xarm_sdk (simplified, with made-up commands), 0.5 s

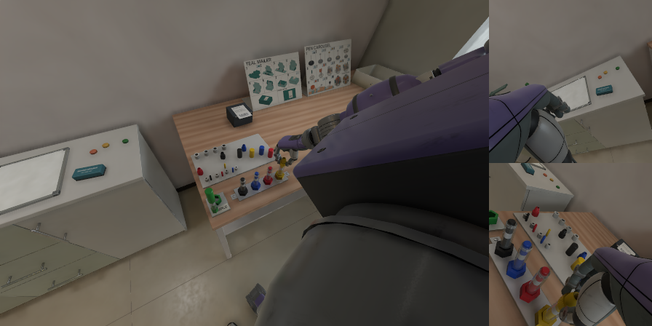R 285 -449 99, 0 0 -100, 99 12 0, 15, tips 14 32 124, 24 62 126, 5 62 125, -10 42 57. L 446 265 445, 0 0 -100, -100 0 0, 96, tips 15 12 123, 21 -106 124, 4 -106 125, -13 -107 122. Base. Head -45 50. Camera 103 -54 577, 45 -45 -77, -71 -71 0
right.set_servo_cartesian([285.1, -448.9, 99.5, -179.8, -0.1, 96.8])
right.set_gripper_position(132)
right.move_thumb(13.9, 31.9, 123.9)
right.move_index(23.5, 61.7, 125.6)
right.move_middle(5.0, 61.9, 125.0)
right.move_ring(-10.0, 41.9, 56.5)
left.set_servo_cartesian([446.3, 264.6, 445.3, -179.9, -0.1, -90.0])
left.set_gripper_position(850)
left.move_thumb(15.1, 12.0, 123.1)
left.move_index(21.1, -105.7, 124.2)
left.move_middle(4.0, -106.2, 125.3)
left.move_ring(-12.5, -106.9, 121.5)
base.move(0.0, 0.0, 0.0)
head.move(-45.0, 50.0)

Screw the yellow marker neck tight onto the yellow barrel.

right.set_servo_cartesian([287.0, -448.3, 99.1, -180.0, 0.3, 54.6])
right.set_gripper_position(0)
right.move_thumb(19.3, 62.9, 110.3)
right.move_index(20.5, 43.7, 118.6)
right.move_middle(5.1, 48.0, 118.5)
right.move_ring(-10.0, 42.9, 55.5)
left.set_servo_cartesian([446.5, 264.5, 445.2, -179.9, -0.1, -90.0])
